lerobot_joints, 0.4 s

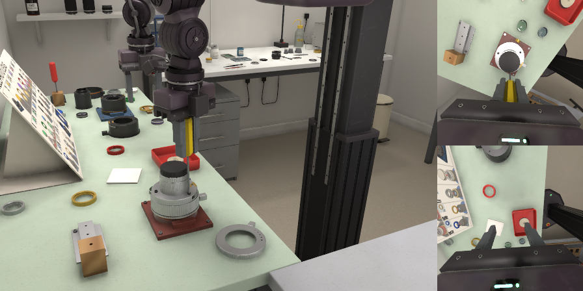R joints 88 49 -115 115 -66 -12 64, 386 -199 181, 0 0 -100, -100 1 0, 62. L joints 95 31 -125 111 -58 -7 -81, 388 132 168, 0 0 -100, -92 -38 0, 20. Torso joints 915. Base. Camera 611 774 471, -38 -84 -40, -91 41 1
{"right_j1.pos": 88.0, "right_j2.pos": 49.2, "right_j3.pos": -114.6, "right_j4.pos": 114.6, "right_j5.pos": -66.4, "right_j6.pos": -12.2, "right_j7.pos": 63.6, "right_grip.pos": 57, "left_j1.pos": 94.8, "left_j2.pos": 31.5, "left_j3.pos": -125.2, "left_j4.pos": 110.8, "left_j5.pos": -57.9, "left_j6.pos": -7.3, "left_j7.pos": -81.5, "left_grip.pos": 18, "t1.pos": 914.8, "forward.pos": 0.0, "left.pos": 0.0, "turn_left.pos": 0.0}

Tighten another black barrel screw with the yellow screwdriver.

{"right_j1.pos": 88.2, "right_j2.pos": 49.2, "right_j3.pos": -114.5, "right_j4.pos": 114.7, "right_j5.pos": -66.5, "right_j6.pos": -12.1, "right_j7.pos": 63.7, "right_grip.pos": 57, "left_j1.pos": 95.8, "left_j2.pos": 30.9, "left_j3.pos": -126.9, "left_j4.pos": 111.6, "left_j5.pos": -56.5, "left_j6.pos": -7.4, "left_j7.pos": -134.4, "left_grip.pos": 0, "t1.pos": 914.1, "forward.pos": -0.2, "left.pos": 0.0, "turn_left.pos": 0.0}
